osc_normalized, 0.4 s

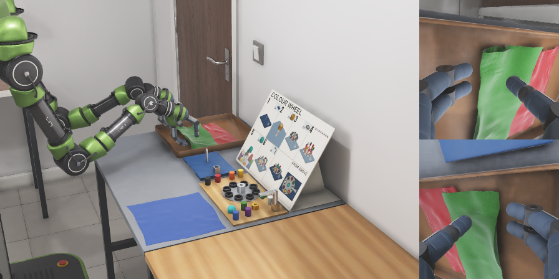R 682 -104 59, 44 1 -90, -90 5 -44, 39, tips 0 -29 146, 12 27 147, -12 27 147. L 688 91 58, 44 -1 -90, 90 4 44, 38, tips 0 28 146, 12 -27 147, -12 -27 147. Base. Camera 3 -2091 972, 33 85 -40, 93 -37 -2

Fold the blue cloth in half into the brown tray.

[-0.123, 0.006, 0.191, 0.000, 0.112, -0.001, 0.19, 0.000, -0.031, 0.000, 0.000, 0.032, 0.000, 0.000, 0.030, 0.000, -0.124, 0.006, 0.189, 0.005, 0.116, -0.015, 0.20, 0.000, 0.030, 0.000, 0.000, -0.033, 0.001, 0.000, -0.028, 0.001, 0.000, 0.000, 0.000]
